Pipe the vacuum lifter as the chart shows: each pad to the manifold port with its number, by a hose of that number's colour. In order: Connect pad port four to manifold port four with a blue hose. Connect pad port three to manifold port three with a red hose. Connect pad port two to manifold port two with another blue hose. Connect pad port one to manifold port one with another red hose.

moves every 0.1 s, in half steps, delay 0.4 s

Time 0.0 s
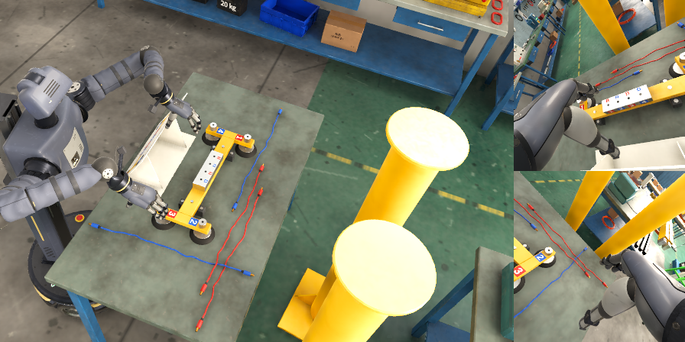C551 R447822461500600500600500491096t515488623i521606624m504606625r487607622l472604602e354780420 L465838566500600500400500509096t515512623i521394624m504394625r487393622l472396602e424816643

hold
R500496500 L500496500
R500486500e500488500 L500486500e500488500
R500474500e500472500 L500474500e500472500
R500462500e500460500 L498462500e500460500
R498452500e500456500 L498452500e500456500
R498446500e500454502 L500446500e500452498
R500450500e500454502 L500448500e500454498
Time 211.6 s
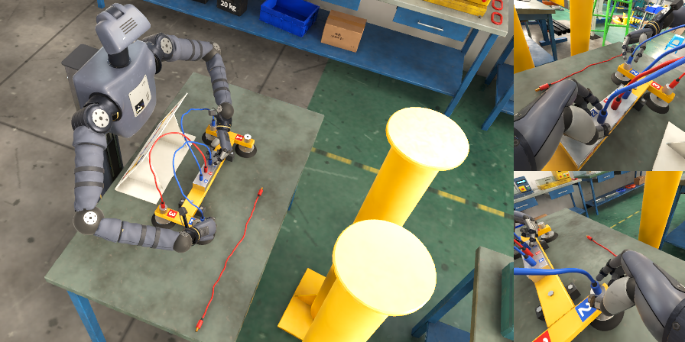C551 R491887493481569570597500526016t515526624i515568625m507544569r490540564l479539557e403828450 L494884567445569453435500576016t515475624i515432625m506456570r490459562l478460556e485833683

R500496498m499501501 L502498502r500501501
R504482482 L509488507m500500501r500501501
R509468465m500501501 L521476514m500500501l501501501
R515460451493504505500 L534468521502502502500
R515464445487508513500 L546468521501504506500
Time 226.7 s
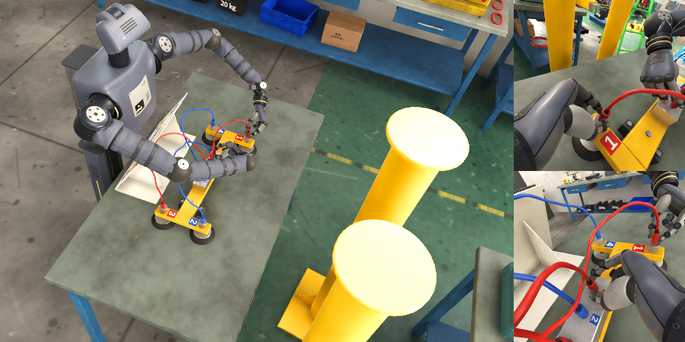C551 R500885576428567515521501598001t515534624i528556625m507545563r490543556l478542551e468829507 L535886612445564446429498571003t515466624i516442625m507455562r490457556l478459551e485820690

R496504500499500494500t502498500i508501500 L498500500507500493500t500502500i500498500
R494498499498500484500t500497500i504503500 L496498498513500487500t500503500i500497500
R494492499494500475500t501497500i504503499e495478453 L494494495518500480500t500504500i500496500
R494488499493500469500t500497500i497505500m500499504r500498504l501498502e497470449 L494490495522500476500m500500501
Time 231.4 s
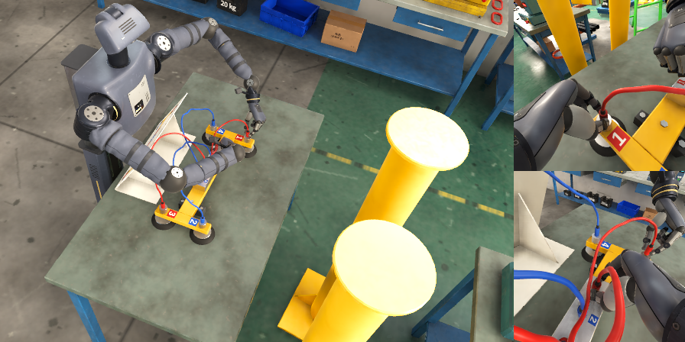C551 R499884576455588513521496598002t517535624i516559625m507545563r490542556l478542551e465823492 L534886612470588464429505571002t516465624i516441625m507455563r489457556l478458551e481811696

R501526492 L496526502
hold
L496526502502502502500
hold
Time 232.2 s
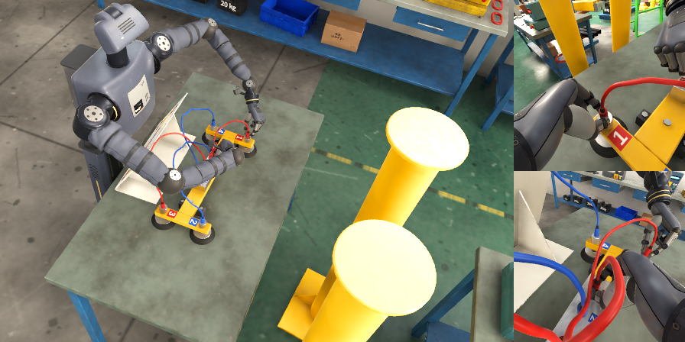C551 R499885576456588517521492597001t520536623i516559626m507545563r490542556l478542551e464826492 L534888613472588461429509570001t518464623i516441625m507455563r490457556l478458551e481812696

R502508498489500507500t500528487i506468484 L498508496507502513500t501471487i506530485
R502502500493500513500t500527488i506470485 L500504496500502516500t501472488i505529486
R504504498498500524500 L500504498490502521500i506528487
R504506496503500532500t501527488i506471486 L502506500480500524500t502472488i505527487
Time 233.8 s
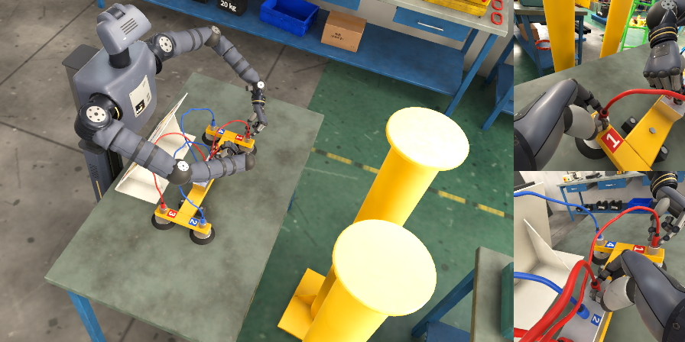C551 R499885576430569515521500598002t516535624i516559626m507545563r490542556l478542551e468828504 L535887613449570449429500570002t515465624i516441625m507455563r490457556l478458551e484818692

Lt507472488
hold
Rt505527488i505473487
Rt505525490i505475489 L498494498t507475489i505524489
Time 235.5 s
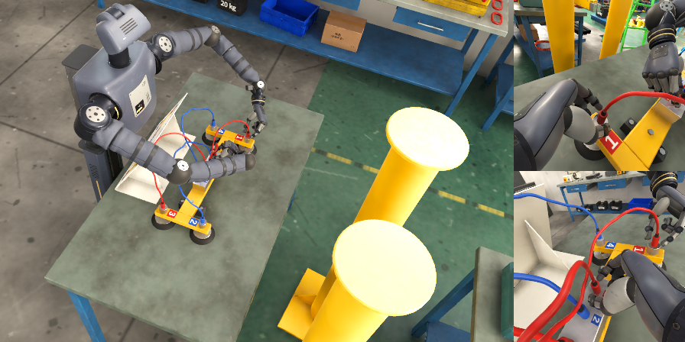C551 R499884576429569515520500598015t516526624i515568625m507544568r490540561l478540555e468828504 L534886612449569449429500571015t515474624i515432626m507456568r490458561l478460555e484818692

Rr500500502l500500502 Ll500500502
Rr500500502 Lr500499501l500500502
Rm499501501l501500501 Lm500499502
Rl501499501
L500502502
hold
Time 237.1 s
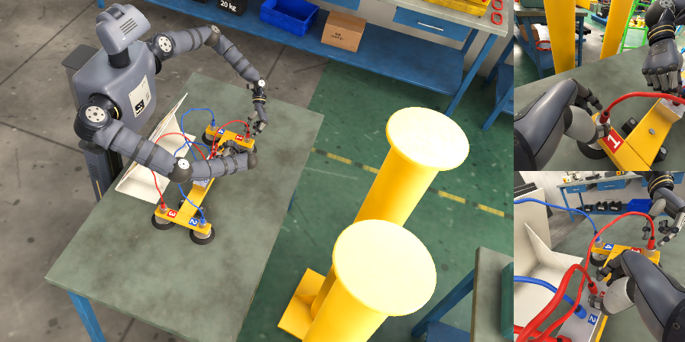C551 R502881575430569515521500598015t515526624i515568625m506544574r490540566l479539560e469826506 L536885614449569449429500570015t515474624i515432626m506457574r490460566l478460559e484817692

R527478412502532500500e472486421 L547466529
R524480420502532500500 L546472527
R521484430500528502500 L540478524
R515488445500522502500 L528484519
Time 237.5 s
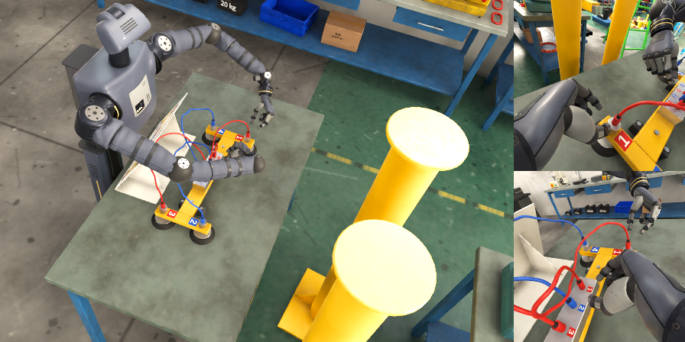C551 R512873565432569524533500594015t515526624i515568625m506544574r490540566l479539560e469822500 L543877621449569449429500570015t515474624i515432626m506457574r490460566l478460559e485815692

R512490463500514500500 L517490512
R504496480500506500500 L508496505
R501498494500502500500 L504498502
hold
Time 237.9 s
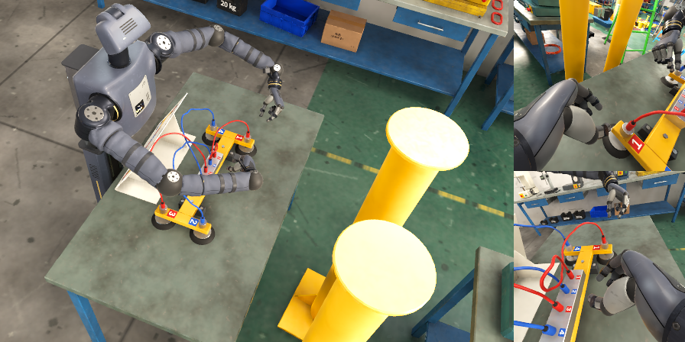C551 R518868547440569540556500583015t515526624i515568625m506544574r490540566l479539560e462819482 L553871627449569449429500570015t515474624i515432626m506457574r490460566l478460559e490815688

R500500502
hold
hold
hold
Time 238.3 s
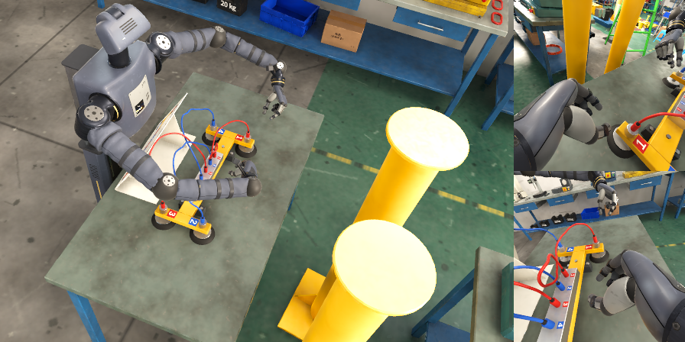C551 R519867543442569543559500580015t515526624i515568625m506544574r490540566l479539560e460819481 L555870628449569449429500570015t515474624i515432626m506457574r490460566l478460559e490816687

hold
hold
hold
hold
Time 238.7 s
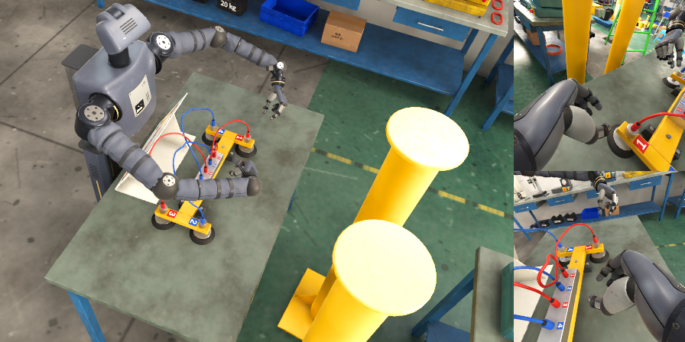C551 R519867543442569543559500581015t515526624i515568625m506544574r490540566l479539560e461819481 L555870628449569449429500570015t515474624i515432626m506457574r490460566l478460559e490816687

hold
hold
hold
hold
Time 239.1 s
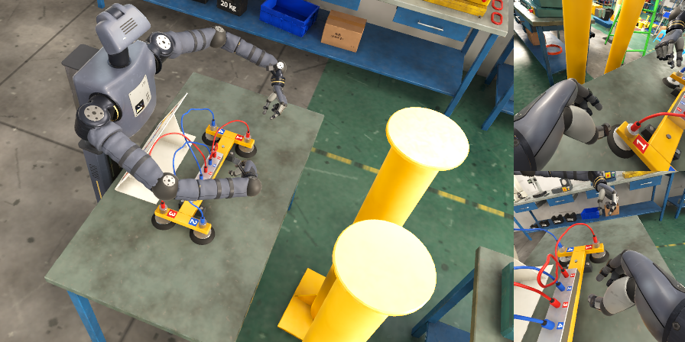C551 R519867543442569543559500581015t515526624i515568625m506544574r490540566l479539560e461819481 L555870628449569449429500570015t515474624i515432626m506457574r490460566l478460559e490816687

done
